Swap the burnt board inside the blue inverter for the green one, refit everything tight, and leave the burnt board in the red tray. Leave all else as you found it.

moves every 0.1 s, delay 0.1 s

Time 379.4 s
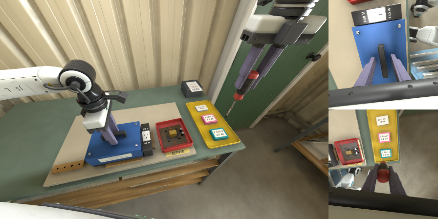C545 R564549326500600500600500495028e607504269 L449598309499600500520500402047e380529282 E508545

hold
L500497500
L500484500
L500469500e500486498
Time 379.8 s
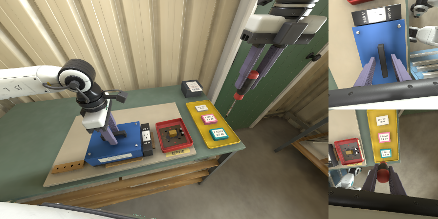C545 R564549326500600500600500495028e607504269 L449597309499600500520500402047e380529282 E508545

L500463500e502483499
L500463500
L500463500
L500466500
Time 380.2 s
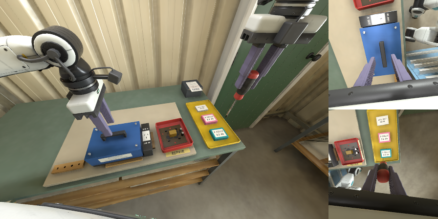C545 R564549326500600500600500495028e607504269 L449580309500600500520500402047e380523282 E508545

L500479499
hold
hold
hold
L500500500
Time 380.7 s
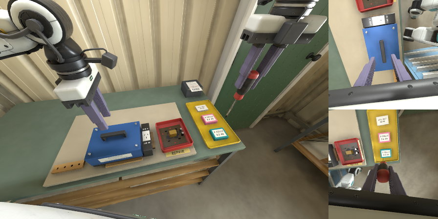C545 R564549326500600500600500495028e607504269 L449573309499600500520500402047e381520282 E508545

B500500501
B500500507
B500500518
B500500531
L499500500 B500500543
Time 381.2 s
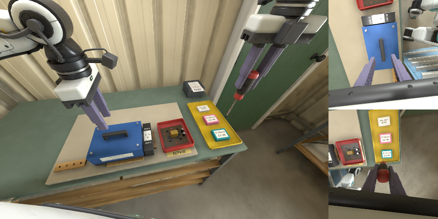C545 R564549326500600500600500495028e607504269 L449573309499600500520500402047e381520282 E508545

R498499500 L498500500 B500500553
B500500561
R499500501 B500500568
B500500572
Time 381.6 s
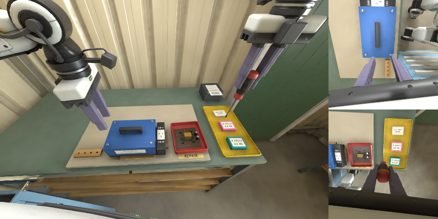C545 R563549326500600500600500495028e607504269 L449573309499600500520500402047e381520282 E508545

B500500574
B500500574
B500500571
B500500566
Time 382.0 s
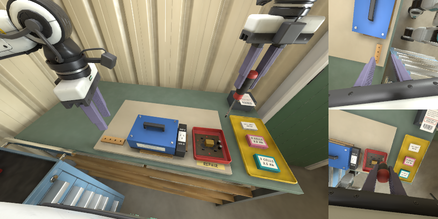C545 R563549326500600500600500495028e605504272 L449573309500600500520500402047e379520278 E508545

B500500559
B500500550
B500500540
R501499499 L501500500 B500500528
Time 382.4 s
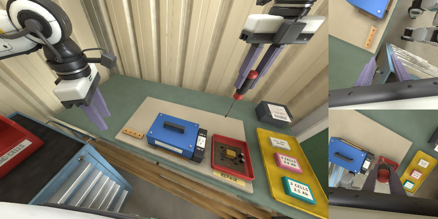C545 R563549326500600500600500495028e607504269 L449573309500600500520500402047e381520282 E508545

B500500516
R502500499
L501500500
hold
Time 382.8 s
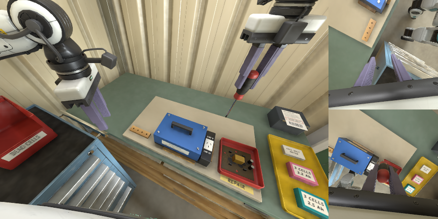C545 R564549326500600500600500495028e607504269 L449573309500600500520500402047e381520282 E508545

hold
hold
R481502484500489500500 L494497503500486500500
R462504467500479500500 L488495507500473500500
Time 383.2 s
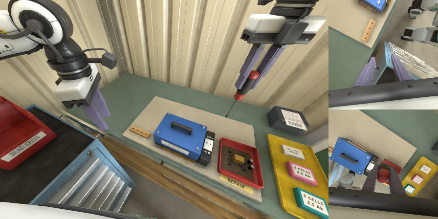C545 R564549326500600500600500495028e607504269 L449573309499600500520500402047e381520282 E508545

R455503461500475500500 L485494508500468500500
R455503462499475500500 L485494508500468500503
R459505465499477500500e490495506 L486494509500468500500
R462506468499479501500e489494506 L486494508500468500500
